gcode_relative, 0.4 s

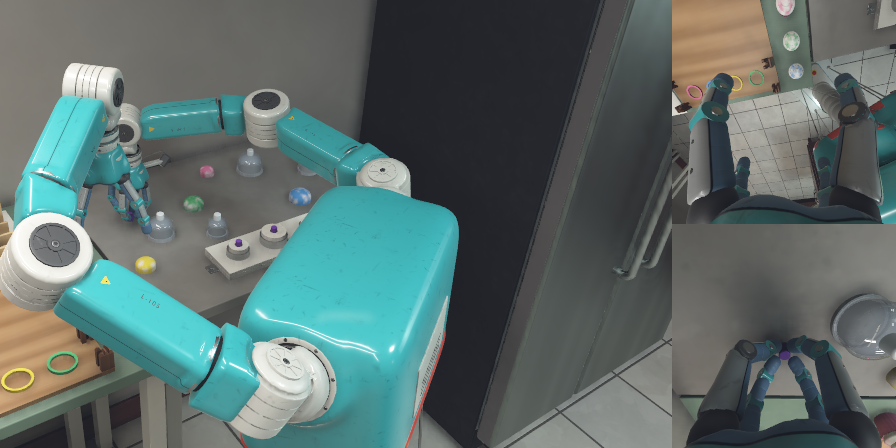R 609 -293 23, 0 -1 -100, -21 98 -1, 16, tips 0 -13 123, 14 0 123, 0 16 123, -15 0 123. L 412 76 301, 0 0 -100, 0 -100 0, 126, tips 0 73 123, 73 0 123, 0 -73 123, -73 0 123. Base. Camera -204 941 1023, 22 -79 -57, -94 -33 10

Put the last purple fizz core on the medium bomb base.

T1 G91 G1 X0.0 Y0.0 Z0.0 A0.0 B0.0 C0.0 S0.0
T1 M100 (thumb) 0.0 3.3 -1.1
T1 M100 (index) -5.0 0.0 -1.4
T1 M100 (middle) 0.0 -3.5 -1.0
T1 M100 (ring) 3.8 0.0 -1.4
